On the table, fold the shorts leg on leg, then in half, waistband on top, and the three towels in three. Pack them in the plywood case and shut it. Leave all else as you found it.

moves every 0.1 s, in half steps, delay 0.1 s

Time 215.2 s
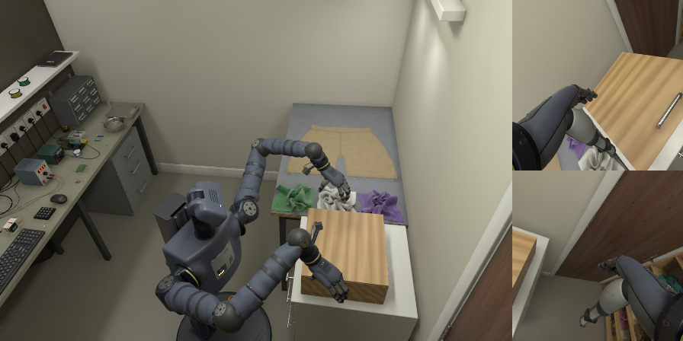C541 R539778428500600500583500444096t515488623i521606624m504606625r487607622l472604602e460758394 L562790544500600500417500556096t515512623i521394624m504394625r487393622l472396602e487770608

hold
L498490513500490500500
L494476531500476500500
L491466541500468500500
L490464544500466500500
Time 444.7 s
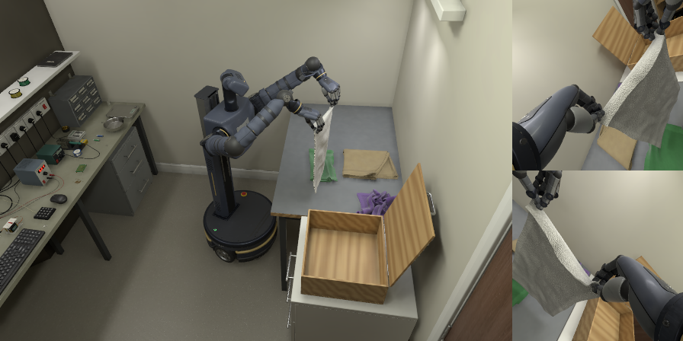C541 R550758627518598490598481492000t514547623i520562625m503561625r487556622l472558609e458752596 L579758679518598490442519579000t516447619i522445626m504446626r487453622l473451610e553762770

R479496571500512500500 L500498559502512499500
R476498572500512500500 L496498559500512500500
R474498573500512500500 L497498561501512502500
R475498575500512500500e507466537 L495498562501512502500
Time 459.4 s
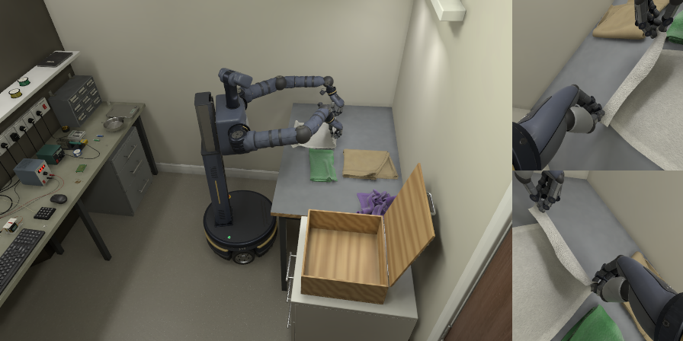C541 R593847727482598503596517523000t515547623i520562625m503561625r487556622l472558609e539786649 L606849785482598504420483558000t516448619i522445626m504446626r487453622l473451610e520800814

R467532506506500531500 L472528506506500531500
R466532505506500531500 L470528507507500530500
R463532507507500530500 L467526506507500530500
R461530508506500528500 L464524506506500528500
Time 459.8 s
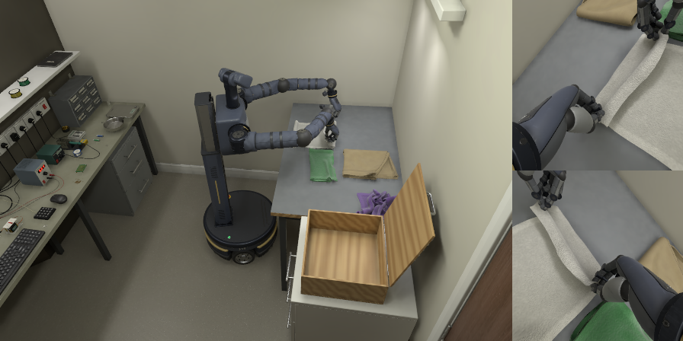C541 R584855729457590508589540524000t515547623i521562625m504561625r487556622l472558609e540794651 L598856787458590508427461556000t516448619i522445626m504446626r487453622l473451610e525802805

R467524506503500523500 L469520506506500524500
R473516505502500517500 L476514506504500516500
R485508501 L487506505502500508500i498523489
hold
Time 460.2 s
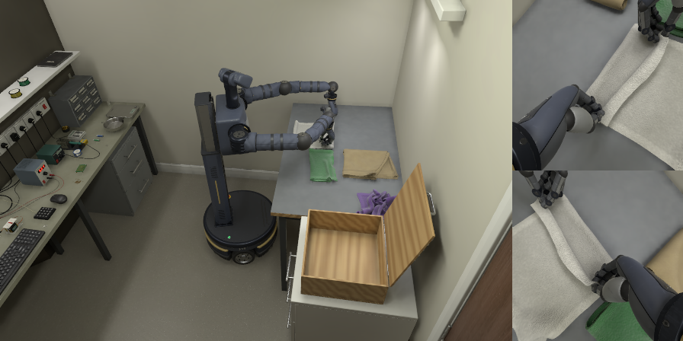C541 R578859730445583511582552525000t515547623i521562625m504561625r487556622l472558609e540798651 L592859788445583511434449555000t516448619i521445626m504446626r487453622l473451610e526803802

hold
hold
R488502502e502494495 L488502502
R477506503e499492489 L475504504
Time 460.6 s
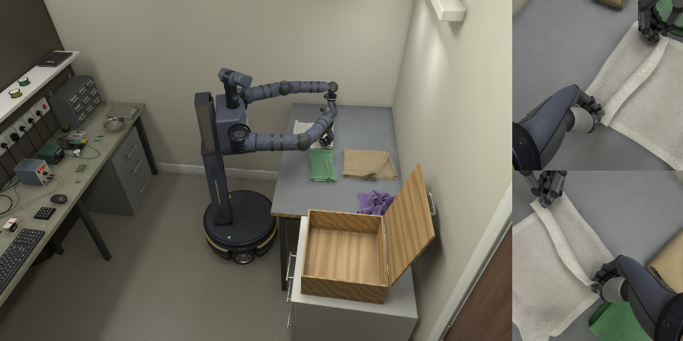C541 R577859730444582511581552525000t515547623i521562625m504561625r487556622l472558609e540798651 L591859788444582511434448555000t516448619i522445626m504446626r487453622l473451610e526803802

R472510504 L471508505
R474514503 L474512503
R486512499 L485510501
L496504500
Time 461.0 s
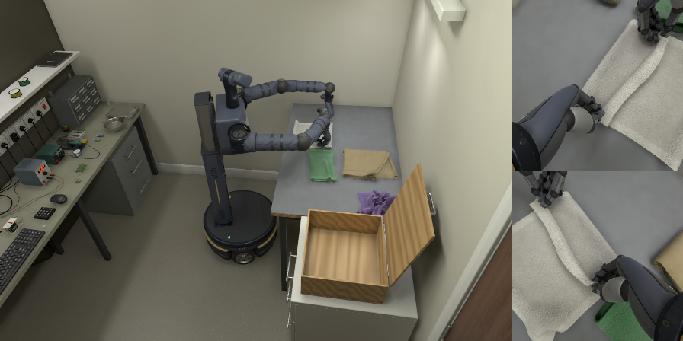C541 R572861731444582511582552525000t515547623i521562625m504561625r487556622l472558609e540798649 L586861789444582511434448555000t516448619i522445626m504446626r487453622l473451610e521804811

R499500498
hold
R500498500 L498498501
R502488499500500496500 L500490500500500496500
R504476498500500491500 L504478500499500489500e493484520
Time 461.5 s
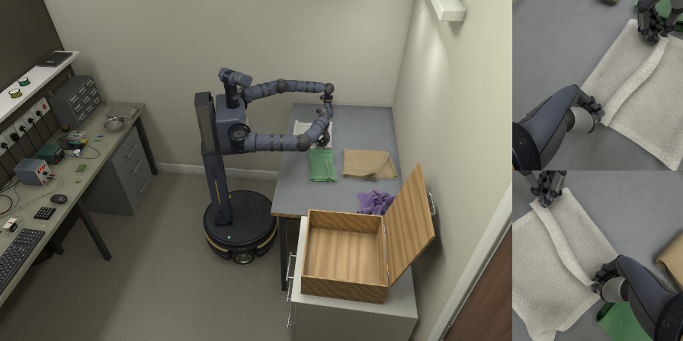C541 R571862731444582511582552525000t515547623i521562625m504561625r487556622l472558609e540797648 L586861789444582511434448555000t516448619i522445626m504446626r487453622l473451610e520804813

R509462495497500486500 L508464498497500486500
R513452495494500481500 L510458497497500481500
R518450495495500478500e496456493 L514456497495500478500
R519454497497500477500e495454496 L517460498494500476500
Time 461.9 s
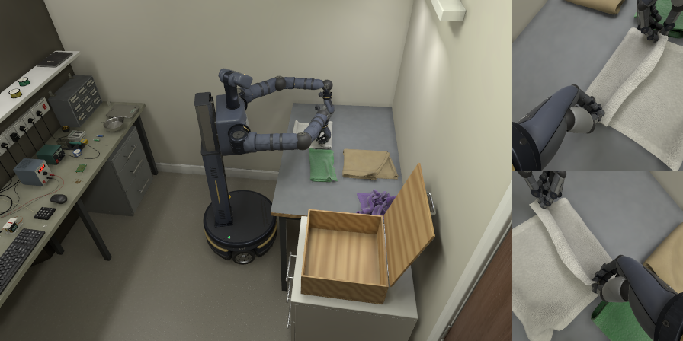C541 R574853730455589509588542524000t515547623i521562625m504561625r487556622l472558609e539790647 L588854788455589509429458556000t516448619i522445626m504446626r487453622l473451610e517800818

R524456494495500473500e495462496 L520460496495500473500
R528456494494500472500e495464498 L525462496494500472500
R533458494494500472500 L528464494494500472500
R535466493494500472500 L531470494494500472500
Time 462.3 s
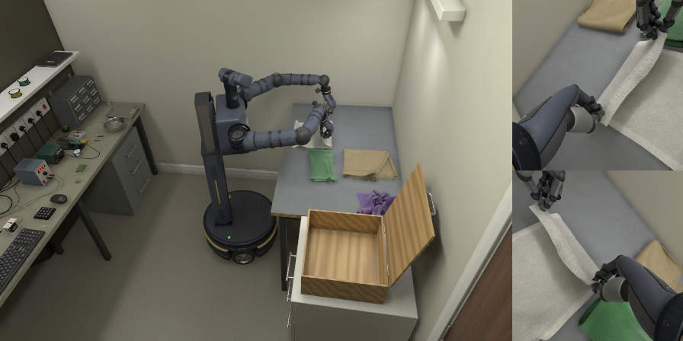C541 R581844729474596505594525523000t515548623i521562625m504561625r487556622l472558609e538782646 L594846787474596505422476557000t516448619i522445626m504446626r487453622l473451610e513798823

R538476491495500473500 L536478494495500473500
R544484490496500475500 L539488492496500475500
R552492487496500480500 L549494489496500480500
R557494487496500484500 L553496489498500483500
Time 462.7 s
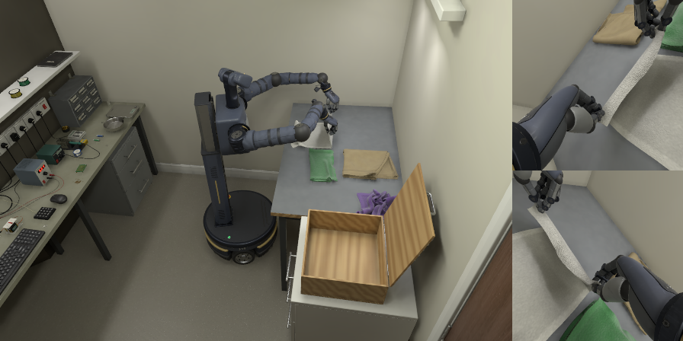C541 R590839727493600502597507522000t515548623i521563625m504561626r487556622l472558609e538780647 L602842785492600501419493558000t516448619i522445626m504446626r487453622l473451610e513800823

R549498489497500486500 L546498489497498486500
R533500494499500489500e500500504 L533502494499498489500
R508510498500500504500t505532480e500502504 L511510499502500504500
R489520501504500520500 L492520502504500520500
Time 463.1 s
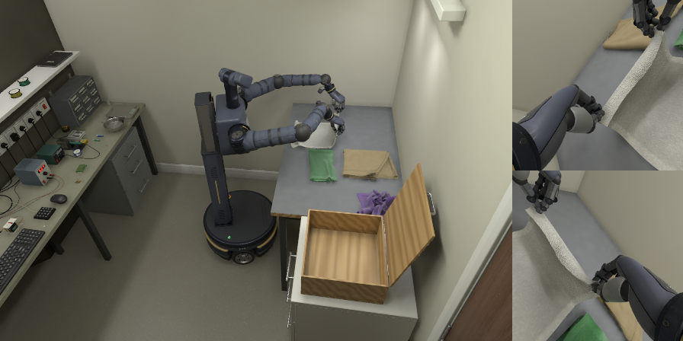C541 R600839725501600500598499522000t515548623i521563625m504561626r487556622l472558609e538780648 L612842783501600500418500558000t516448619i522445626m504446626r487453622l473451610e517801818

R475536504506500528500 L480530504506500528500
R469544506507500530500 L475540504507500530500
R467542506506500531500 L473540505507500530500
R467538506505500529500 L472536506506500531500
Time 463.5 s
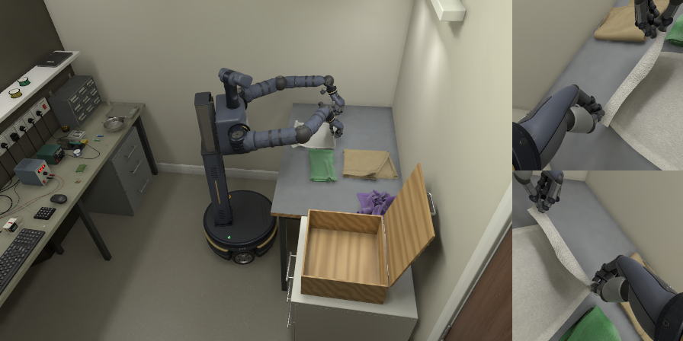C541 R594847726480598504596519522000t515548623i521562625m504561625r487556622l472558609e539787649 L606849784480598504420481557000t516448619i522445626m504446626r487453622l473451610e521801811

R467536506506500528500 L473530505505500529500
R466536505507500530500 L473530505506500528500
R469536506506500528500 L472530506508500527500
R467536506505500527500 L469530506505500527500
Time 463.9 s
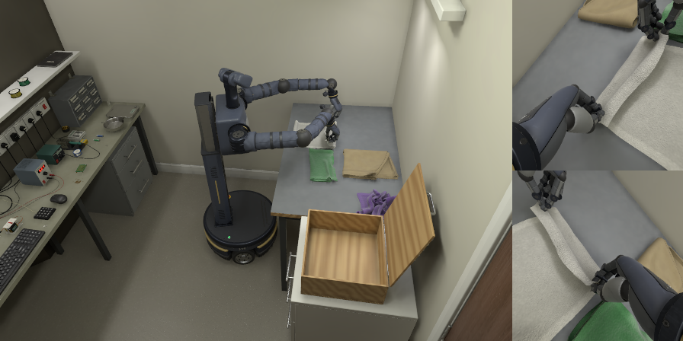C541 R586855728459591508589538524000t515547623i521562625m504561625r487556622l472558609e540794650 L600856786459591508426462556000t516448619i522445626m504446626r487453622l473451610e525802803

R465536507503500523500e502524504 L467530506506500524500
R465534507503500519500e501518502 L465530507506500519500
R473528505502500512500 L472526506502500512500e496508509
R481522503 L481518506
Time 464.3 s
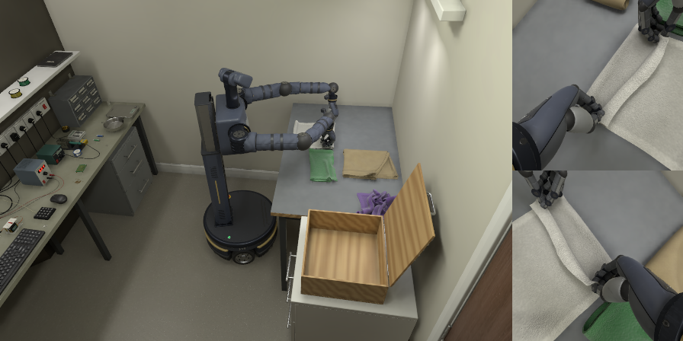C541 R578862730445583511582551525000t515547623i521562625m504561625r487556622l472558609e540798651 L592862787445583511434449554000t516448619i522445626m504446626r487453622l473451610e526805802

R489512501 L490508503
hold
hold
R493508499
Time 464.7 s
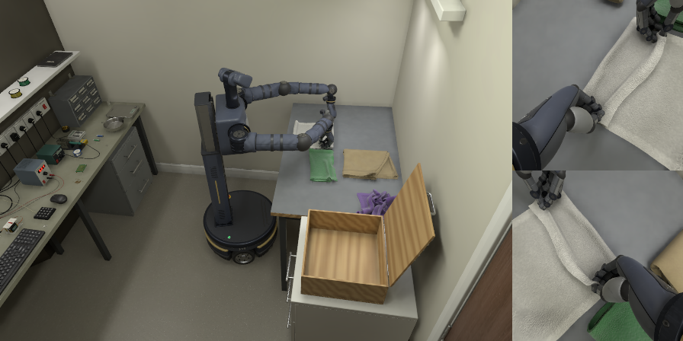C541 R577863730445583511582551525000t515547623i521562625m504561625r487556622l472558609e540798651 L590863787444582511434448555000t516448619i521446626m504446626r487453622l473451610e525805804

hold
hold
R491502500t505531482i499481493m500490496r500501500l500501500 L496498502t504480488i498521490m500512494r500499500l499499500
R491494500t503515492i500489497m500496498r500505500l500505500 L495492503t502494496i499509495m500503496r500492501l499495500
Rt501491500i500500499m500503500r500509500l500509500 Lt500516503i500492500m501491499r499485501l498482501
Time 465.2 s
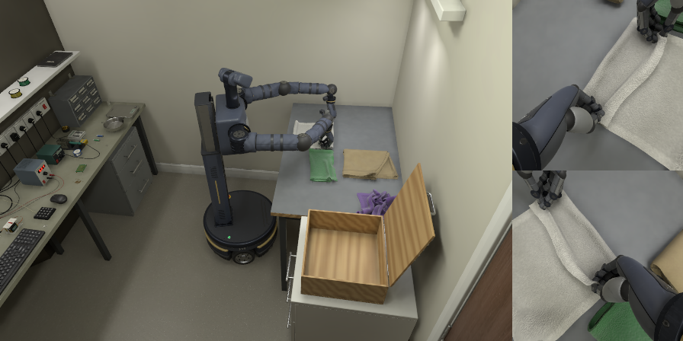C541 R576863730445583511582551525000t515547623i521562625m503561625r487556622l472559609e540798650 L590863787444582511434448555000t515448619i521446626m503447626r487453622l473450610e525805804

R496498500501500502500t500479501i500505500m501507500r500509500l500509500 Lt500527505i500487500m501488499r500483500l500482500
Rt500478501i500507500m501508500r500509500l500507500 Lt500530506i500487500m501486500r501489499l500489500
Ri500506501m501507501r500507500l500504500 Lt500518503i499489500m501489501r501492499l501494499
Rt500495500i500502500m500506501r500506500 Lt500505501i499491500m501492501
